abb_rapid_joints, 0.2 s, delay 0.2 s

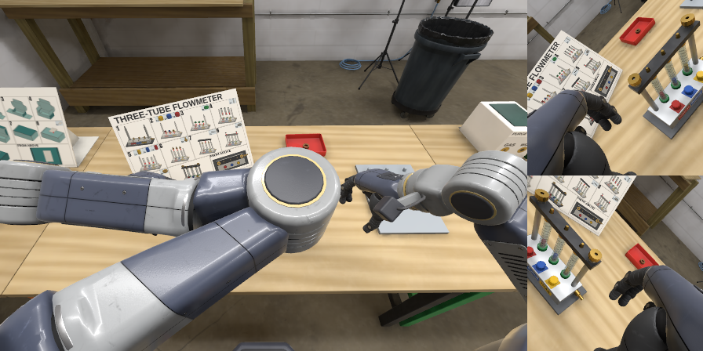R joints 73 60 -68 131 64 -90 25, 383 -197 273, -2 7 -100, 94 35 0, 60, tips 15 9 125, 23 84 125, 6 84 125, -10 40 66, -21 39 60. L joints -49 95 87 132 -60 -100 -98, 378 203 273, -2 -7 -100, -94 33 -1, 60, tips 15 -9 124, 24 -84 126, 6 -84 125, -10 -40 66, -22 -39 59. Torso joints 639. Base. Head 0 49. Camera 111 -2 698, 66 0 -75, 0 -100 0
T_ROB_R: MoveAbsJ [72.5,59.7,-67.8,131.4,64.3,-90.2,25.4], vmax, fine, tool0;
T_ROB_R: g_MoveTo 60.2;
T_ROB_R: Set_thumb [14.8,8.7,124.8];
T_ROB_R: Set_index [23.4,83.9,125.3];
T_ROB_R: Set_middle [6.3,84.0,125.3];
T_ROB_R: Set_ring [-9.7,39.9,66.1];
T_ROB_R: Set_little [-21.5,38.8,59.7];
T_ROB_L: MoveAbsJ [-49.5,94.9,86.7,132.1,-59.6,-99.8,-97.9], vmax, fine, tool0;
T_ROB_L: g_MoveTo 60.2;
T_ROB_L: Set_thumb [15.1,-8.9,124.4];
T_ROB_L: Set_index [24.3,-84.0,125.7];
T_ROB_L: Set_middle [5.8,-84.3,125.1];
T_ROB_L: Set_ring [-9.6,-40.3,66.0];
T_ROB_L: Set_little [-21.7,-38.8,59.1];
Set_torso [639.4];
Set_base [0.0,0.0,0.0];
Set_head [-0.1,48.6];

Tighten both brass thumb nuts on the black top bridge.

Stop;
